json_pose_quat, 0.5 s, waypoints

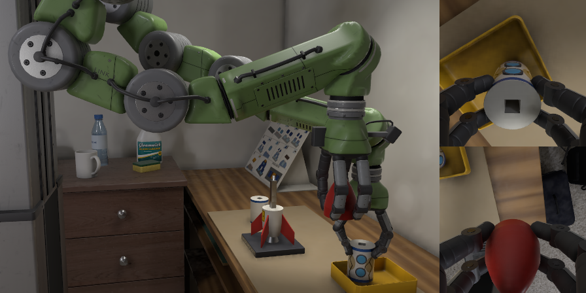R 447 -245 1023, 0 0 -100, -10 -100 0, 34, tips 19 -25 146, 18 25 146, -18 25 146, -18 -26 146. L 580 -76 873, 0 0 -100, -89 46 0, 35, tips 19 25 146, 18 -26 146, -18 -26 146, -18 26 146. Base. Camera 130 -917 1248, 16 97 -17, 99 -16 0
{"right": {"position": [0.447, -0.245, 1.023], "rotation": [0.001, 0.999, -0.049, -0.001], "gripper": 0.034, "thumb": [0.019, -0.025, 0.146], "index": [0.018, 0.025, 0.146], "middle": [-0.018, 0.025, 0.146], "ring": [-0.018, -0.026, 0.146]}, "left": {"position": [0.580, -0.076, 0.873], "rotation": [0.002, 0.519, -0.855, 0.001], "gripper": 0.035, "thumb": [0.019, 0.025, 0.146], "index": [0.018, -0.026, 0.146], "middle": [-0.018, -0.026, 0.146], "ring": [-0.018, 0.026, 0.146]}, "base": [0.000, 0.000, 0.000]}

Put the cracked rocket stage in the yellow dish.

{"right": {"gripper": 0.019, "thumb": [0.019, -0.010, 0.141], "index": [0.018, 0.003, 0.137], "middle": [-0.018, 0.003, 0.139], "ring": [-0.018, -0.004, 0.139]}, "left": {"position": [0.580, -0.076, 0.861], "rotation": [0.001, 0.519, -0.855, 0.002], "gripper": 0.020, "thumb": [0.018, 0.009, 0.140], "index": [0.020, -0.003, 0.138], "middle": [-0.016, -0.004, 0.138], "ring": [-0.016, 0.004, 0.138]}}
